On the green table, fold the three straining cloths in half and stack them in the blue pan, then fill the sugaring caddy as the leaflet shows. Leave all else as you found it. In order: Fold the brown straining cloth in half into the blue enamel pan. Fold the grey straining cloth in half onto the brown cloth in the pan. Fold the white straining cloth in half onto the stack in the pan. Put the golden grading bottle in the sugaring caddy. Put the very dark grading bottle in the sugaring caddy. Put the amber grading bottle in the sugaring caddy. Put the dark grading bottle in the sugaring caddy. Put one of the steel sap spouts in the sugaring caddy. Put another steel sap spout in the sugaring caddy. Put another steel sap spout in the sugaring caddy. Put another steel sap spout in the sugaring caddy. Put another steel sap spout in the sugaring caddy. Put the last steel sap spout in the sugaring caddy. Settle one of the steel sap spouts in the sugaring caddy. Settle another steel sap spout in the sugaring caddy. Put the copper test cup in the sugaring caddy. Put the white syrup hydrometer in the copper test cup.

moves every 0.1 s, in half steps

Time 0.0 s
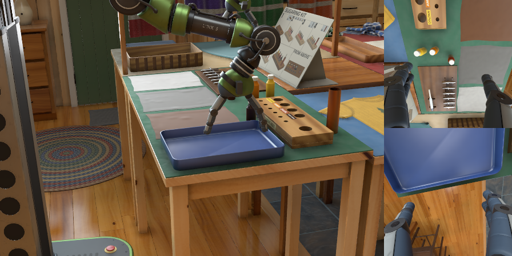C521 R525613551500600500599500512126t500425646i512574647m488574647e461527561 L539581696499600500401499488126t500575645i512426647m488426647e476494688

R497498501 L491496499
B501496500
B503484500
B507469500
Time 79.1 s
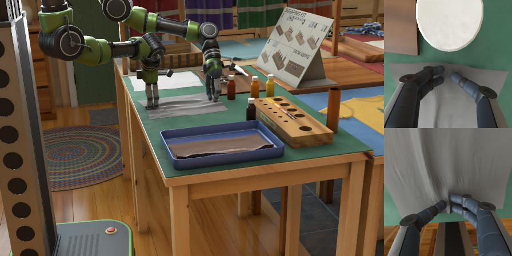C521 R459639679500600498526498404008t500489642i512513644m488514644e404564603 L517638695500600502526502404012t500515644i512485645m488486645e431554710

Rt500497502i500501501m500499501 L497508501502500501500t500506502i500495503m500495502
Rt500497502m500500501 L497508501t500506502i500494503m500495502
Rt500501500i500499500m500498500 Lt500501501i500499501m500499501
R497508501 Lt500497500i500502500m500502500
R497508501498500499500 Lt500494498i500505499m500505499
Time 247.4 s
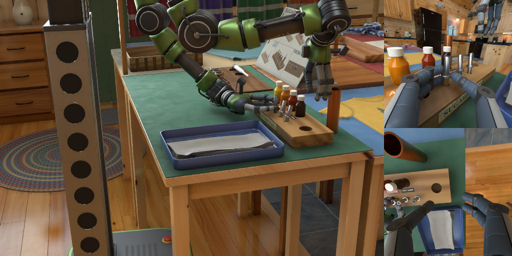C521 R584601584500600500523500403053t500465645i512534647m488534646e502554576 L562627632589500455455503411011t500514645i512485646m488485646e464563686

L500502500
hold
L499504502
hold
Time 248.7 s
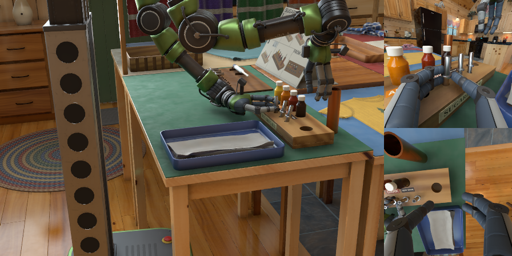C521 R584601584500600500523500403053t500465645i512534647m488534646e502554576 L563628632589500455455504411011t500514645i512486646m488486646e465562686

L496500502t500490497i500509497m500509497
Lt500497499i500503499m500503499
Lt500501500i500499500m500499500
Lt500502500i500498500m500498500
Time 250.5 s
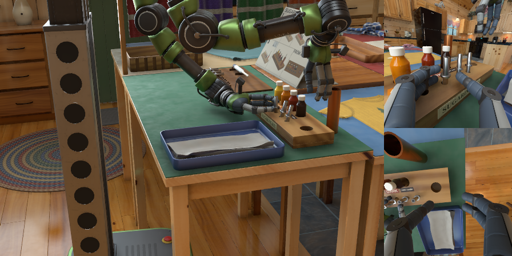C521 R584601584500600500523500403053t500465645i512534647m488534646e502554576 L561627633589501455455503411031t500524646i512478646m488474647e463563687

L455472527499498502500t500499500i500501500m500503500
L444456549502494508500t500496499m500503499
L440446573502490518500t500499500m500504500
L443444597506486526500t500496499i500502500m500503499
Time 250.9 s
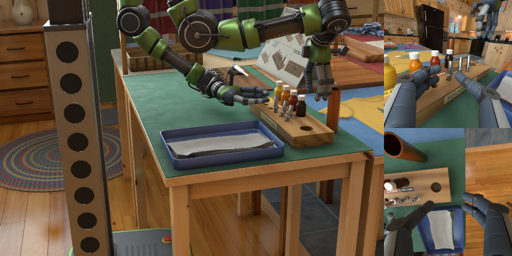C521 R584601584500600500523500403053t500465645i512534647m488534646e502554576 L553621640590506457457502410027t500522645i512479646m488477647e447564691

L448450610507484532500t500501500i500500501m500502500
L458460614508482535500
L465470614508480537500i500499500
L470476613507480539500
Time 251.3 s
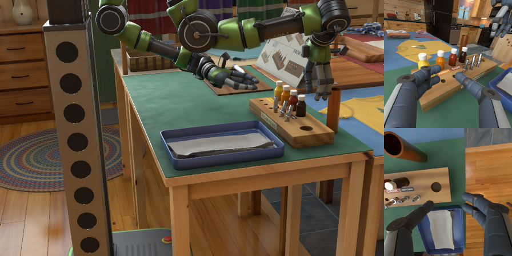C521 R584600584500600500523500403053t500465645i512534647m488534646e502554576 L547616656591522465464499407027t500522645i512479647m488478646e428562690

L472480614509478540500
L473484613508478542500
L473486613508478542500
L472488612508478542500
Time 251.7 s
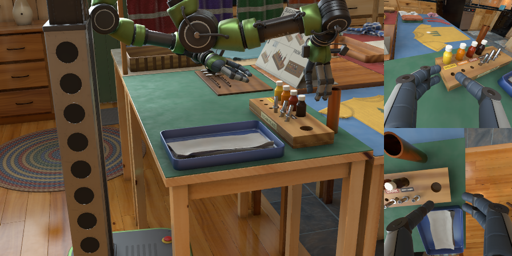C521 R584601584500600500523500403053t500465645i512534647m488534646e502554576 L543614675586545477476496403027t500522645i512478646m488478646e421560683

L476490602508480537500
L480494574506486526500
L489496541504492515500
L495498518
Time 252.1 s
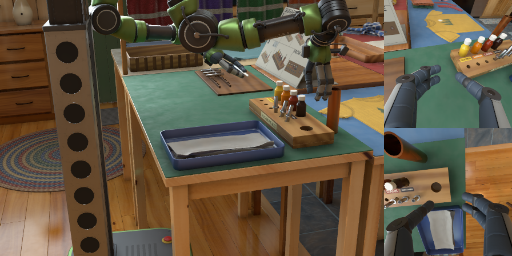C521 R584601584500600500523500403053t500465645i512534647m488534646e502554576 L540613687580558485484496401027t500522645i512478646m488478646e422560679

hold
hold
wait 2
L500498517501496506500
L502498536503494514500
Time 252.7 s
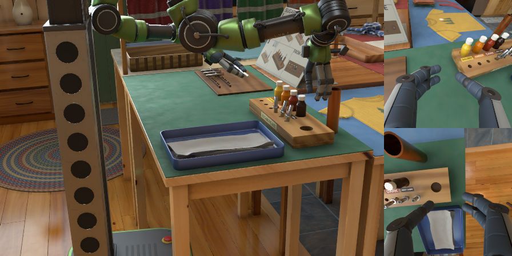C521 R584601584500600500523500403053t500465645i512534647m488534646e502554576 L540613688579559486485497401027t500522645i512478646m488478646e422560679

L504496561505488525500
L505496581507486532500
L502496596508482537500
L498496605509482540500
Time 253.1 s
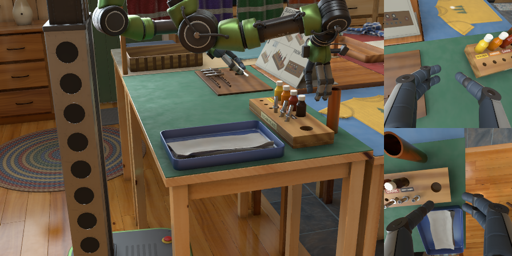C521 R584601584500600500523500403053t500465645i512534647m488534646e502554576 L541613700570571493492498400027t500522645i512478646m488478646e428561680

L491496608509480540500
L484498611509480540500
L476502612509480540500
L473506617509480540500
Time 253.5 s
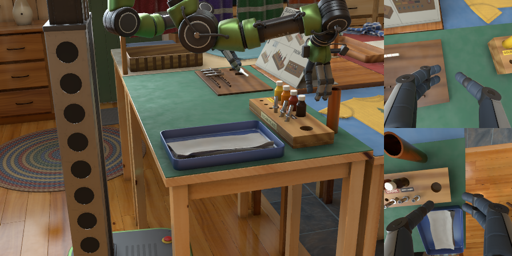C521 R584601584500600500523500403053t500465645i512534647m488534646e502554576 L539613717553585503502502400027t500522645i512478646m488478646e437563683

L469510619509480540500
L468514621509482540500
L466518623509482540500
L465522621510482541500
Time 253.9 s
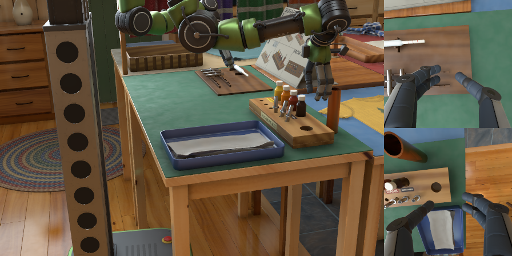C521 R584601584500600500523500403053t500465645i512534647m488534646e502554576 L534616736534593511511508401027t500522645i512478646m488478646e447564689

L463526620509480540500
L463530618509480540500
L457536616507482539500
L451542610508484537500
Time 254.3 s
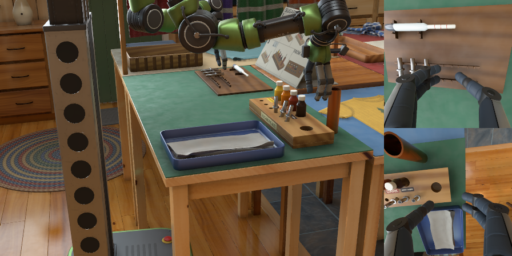C521 R584601584500600500523500403053t500465645i512534647m488534646e502554576 L528621755512598518518515403027t500522645i512478646m488478646e456563699

L454548595509486533500
L462552576508486527500
L476550552505490521500
L486546531
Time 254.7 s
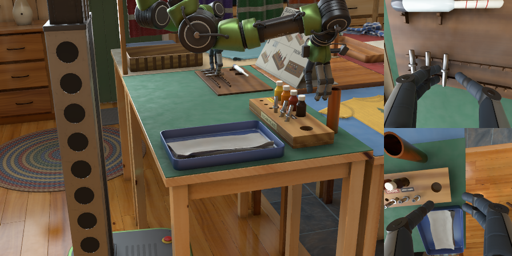C521 R584600585500600500523500403053t500465645i512534647m488534646e502554576 L522629766497598521522521405027t500522645i512478646m488478646e462561707

L491538516
L497528508
L498520503502500501500
L498514499
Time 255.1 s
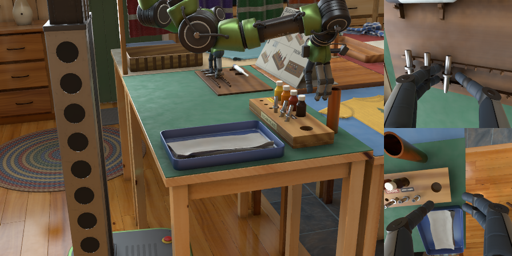C521 R584601585500600500523500403053t500465645i512534647m488534646e502554576 L522634768495597522522522405027t500522645i512478646m488478646e464561709

hold
hold
L498500499
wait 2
Lt500496500i500504500m500505500
L498498499
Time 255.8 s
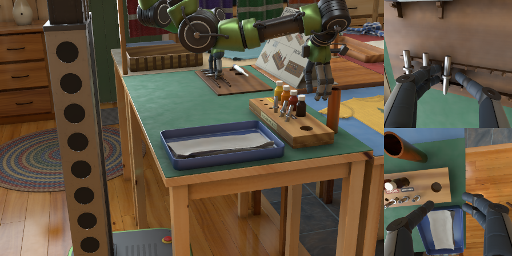C521 R584601584500600500523500403053t500465645i512534647m488534646e502554576 L522635768495597522522523405026t500522645i512479646m488479647e464561709

Lt500496500i500504500m500505500
Lt500496500i500504500m500505500
Lt500496500i500505500m500505500
Lt500496500i500500501m500505500
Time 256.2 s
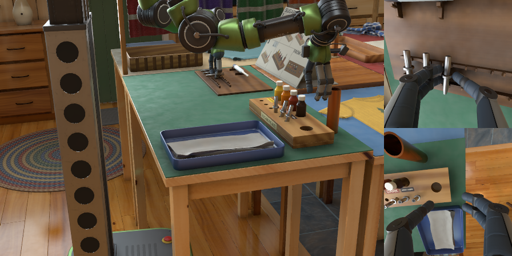C521 R584600585500600500523500403053t500465645i512534647m488534646e502554576 L522635768495597522522523405016t500517645i512483647m488485647e464561709

Lt500498500i500499500m500500499
Lt500495498i500505498m500505498
Lt500490496i500511496m500509496
Lm500510497
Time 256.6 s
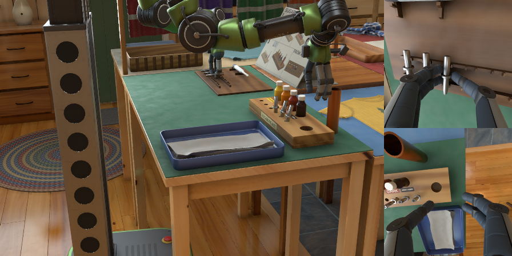C521 R584601585500600500523500403053t500465645i512534647m488534646e502554576 L522635768495597522522523405013t500514645i512484646m488485647e464561709

Lm500510497
hold
hold
hold
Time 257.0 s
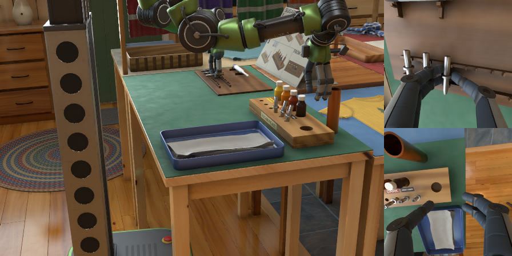C521 R584600585500600500523500403053t500465645i512534647m488534646e502554576 L522635768495597522522523405012t500514645i512485646m488486647e464561709

L499478494499500497500
L501456488499502494500
L508438471497508483500
L516432453495514472500
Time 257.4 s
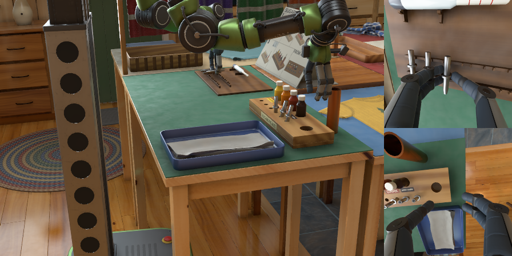C521 R584601585500600500523500403053t500465645i512534647m488534646e502554576 L523629766500598521521521405012t500514645i512485646m488486647e462561707

L526438431493518464500
L533446413491518460500t500491496m500510496
L543456399490520459500t500489495i500510496m500512495
L551462387490520459500t500487495i500511496m500513495
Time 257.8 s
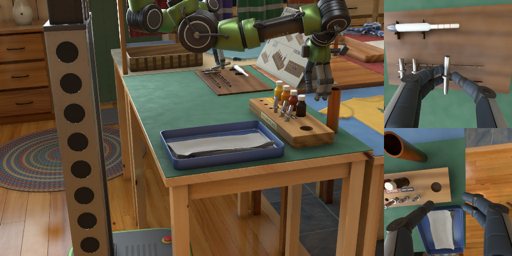C521 R584600584500600500523500403053t500465645i512534647m488534646e502554576 L528621753521596516515513402011t500514644i512485646m488486646e456563699

L557468379491520457500t500487495i500512496
L556472373491520457500
L551478373491520457500
L545480375491520457500
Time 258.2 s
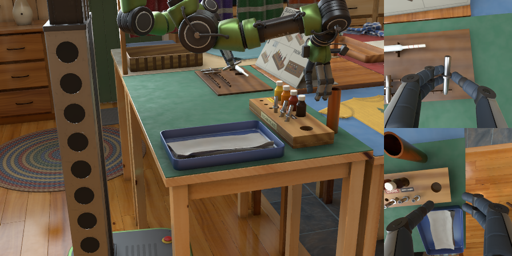C521 R584601584500600500523500403053t500465645i512534647m488534646e502554576 L538617733543590508507506400011t500514644i512486646m488486646e448564691

L536484381491520457500
L530488387489520456500
L526490392489520456500
L525490393489520456500
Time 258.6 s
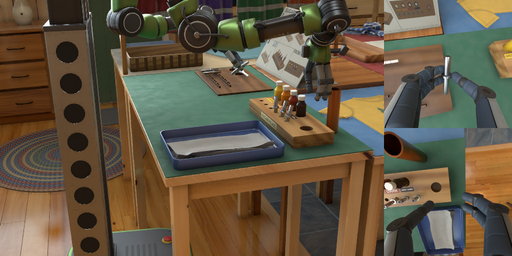C521 R584601584500600500523500403053t500465645i512534647m488534646e502554576 L543615715563578498497500400011t500514644i512486646m488486646e440563685

L524492398491520457500
L522492398491520457500
L523494399491520457500
L522496398491520457500
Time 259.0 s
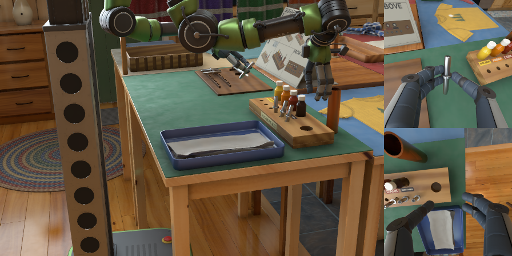C521 R584601584500600500523500403053t500465645i512534647m488534646e502554576 L548613699578562487486497401011t500514644i512486646m488486646e434563682

L523498397491520457500
L522498394491520457500
L523500389491520457500
L525502383491520457500
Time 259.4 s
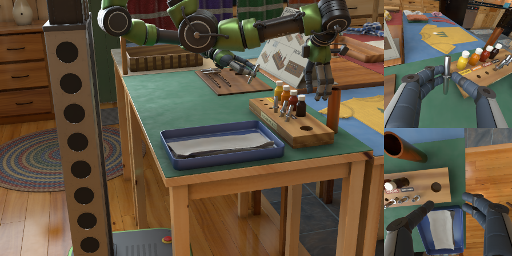C521 R584601584500600500523500403053t500465645i512534647m488534646e502554576 L552613683587542476475497403011t500514644i512486646m488486646e431562683

L528504376491520457500
L528506368490520459500
L528510364490520459500
L528512364491520460500
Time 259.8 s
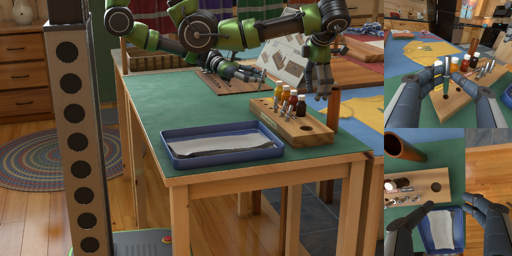C521 R584601584500600500523500403053t500465645i512534647m488534646e502554576 L556613662591521465465499406011t500514644i512486646m488486646e434563688

L526514377493518461500
L522516394492516465500
L517524422494514474500
L513528446495510482500
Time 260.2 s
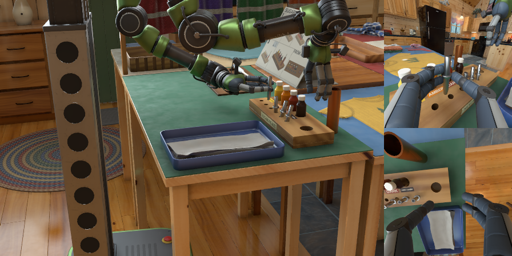C521 R584601584500600500523500403053t500465645i512534647m488534646e502554576 L560616646590503457457502410011t500514644i512486646m488486646e445564690

L507526468498506489500t500489496i500509497m500511496
L504520483t500492497i500508497m500509496
L499514494
hold
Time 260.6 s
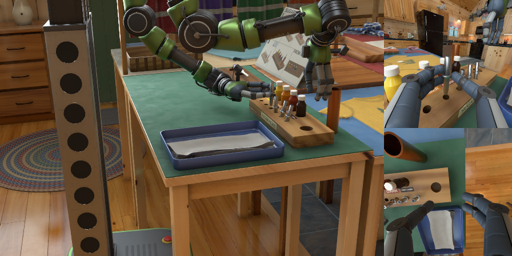C521 R584601584500600500523500403053t500465645i512534647m488534646e502554576 L561619643590500456456503410011t500514645i512485646m488486646e452564690

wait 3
L498500499
L498504499
L498506499
L498510499
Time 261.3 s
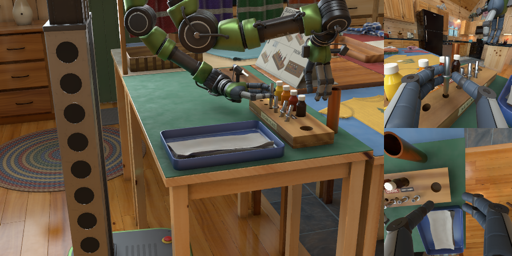C521 R584601584500600500523500403053t500465645i512534647m488534646e502554576 L561620643590500456456503410012t500515645i512486646m488486646e453564690

L500512500
L500514500
L499516502
L497516501
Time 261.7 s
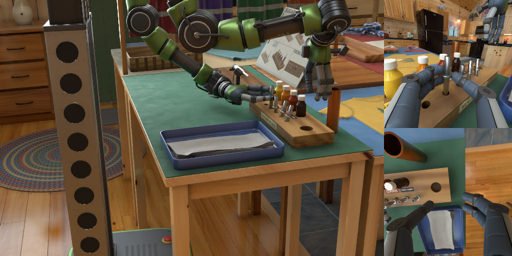C521 R584601584500600500523500403053t500465645i512534647m488534646e502554576 L561622643590500456456503410012t500515645i512486646m488486646e455564690

L497516501
L497514501
L497514501
L497514501
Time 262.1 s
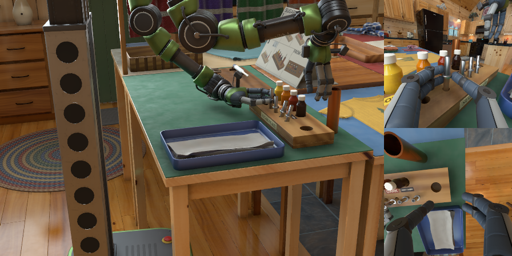C521 R584601584500600500523500403053t500465645i512534647m488534646e502554576 L561625643590500456456503410012t500515645i512486646m488486646e457563689

L497514501
L499510502
L500508500
L500506500
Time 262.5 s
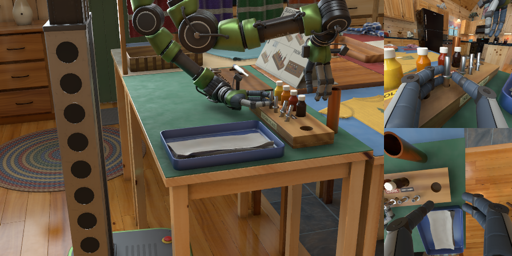C521 R584601584500600500523500403053t500465645i512534647m488534646e502554576 L561627643590500456456503410012t500515645i512486646m488486646e460563689

L497506501
L497506501
Lt500490497
L497498501t500489496i500510496m500511496
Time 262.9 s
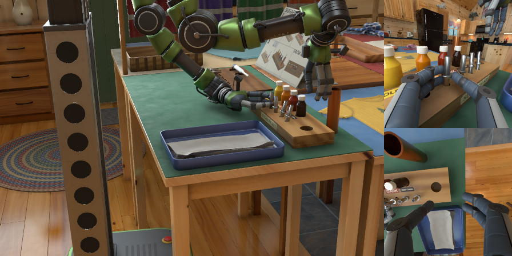C521 R584601584500600500523500403053t500465645i512534647m488534646e502554576 L561628643590500456456503410012t500515645i512486646m488486646e461563689

Lt500487495i500511496m500512496
hold
hold
Lm500512495
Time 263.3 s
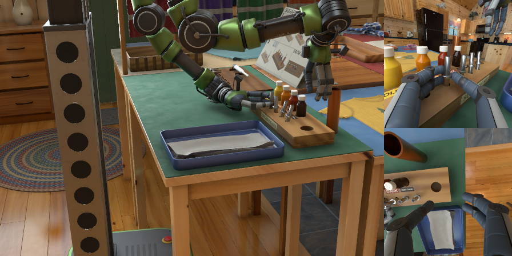C521 R584601584500600500523500403053t500465645i512534647m488534646e502554576 L561628643590500456456503410011t500514645i512486646m488486646e460563689

hold
Lt500488495i500510496m500511495
Lt500494498i500505498m500505498
Lt500501500i500499500m500499500
Lt500502500i500498500m500498500
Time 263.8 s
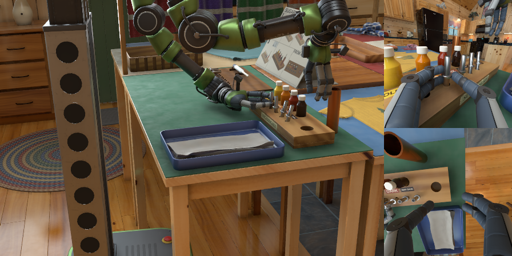C521 R584601584500600500523500403053t500465645i512534647m488534646e502554576 L561628643590500456456503410012t500515645i512485646m488486646e460563689

Lt500502500i500498500m500498500
hold
Lt500501500
Lm500499500
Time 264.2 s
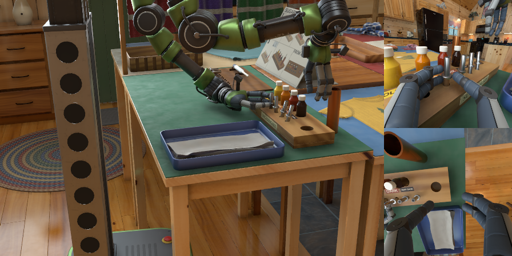C521 R584601584500600500523500403053t500465645i512534647m488534646e502554576 L561628643590500456456503410016t500517645i512483646m488484646e460563689

hold
Lm500499500
Lm500499500
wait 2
L497498501t500502500i500498500m500497500
L497496501t500504500i500496500m500494500
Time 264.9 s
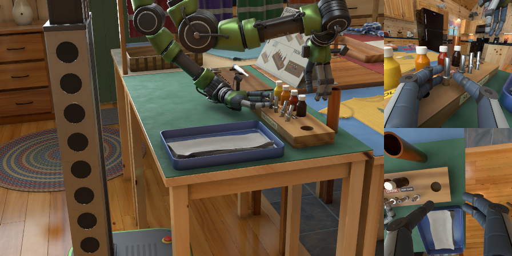C521 R584601584500600500523500403053t500465645i512534647m488534646e502554576 L561628643590500456456503410018t500518645i512483647m488483646e460563689

L496496502t500505500i500495500m500492500
L493496503m500493500
L488494506t500503500i500497500m500496500
L482492509m500500501
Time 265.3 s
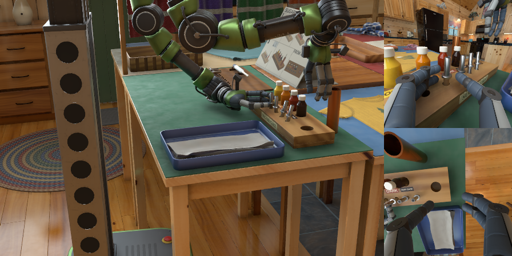C521 R584601584500600500523500403053t500465645i512534647m488534646e502554576 L560627643590500456456503410030t500523645i512478647m488475647e459563689

L470482516m500502500
L459470525501500503500i500501500m500503500
L458458551502494511500t500497499i500503499m500502499
L464448580506488523500t500499500i500501500m500502500
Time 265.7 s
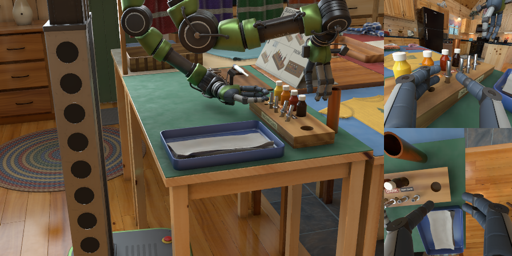C521 R584601584500600500523500403053t500465645i512534647m488534646e502554576 L555623648590503456456502410027t500523645i512479646m488477646e449564690

L470450603506484533500t500497499i500502499m500503499
L477454615507480539500t500494499i500505499m500506499
L479466615509480540500t500499500i500501500m500501500
L484474611509478540500t500502501i500498501m500499501
